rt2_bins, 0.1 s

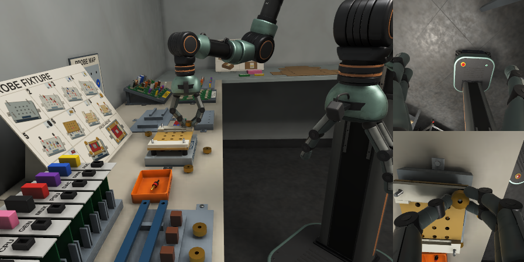R 470 -307 80, 0 0 -100, -82 57 0, 15, tips 0 -16 145, 12 15 146, -12 16 146. L 484 182 114, 0 0 -100, 0 -100 0, 126, tips 0 75 145, 12 -74 147, -12 -74 147. Base. Camera 941 364 348, -56 -75 -35, -79 61 -5

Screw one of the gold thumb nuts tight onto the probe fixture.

0 127 128 128 128 128 85 255 128 127 128 128 128 128 128 128 128 128 128 128 128 128 128 0 128 128 128 128 128 128 128 128 128 128 128 128
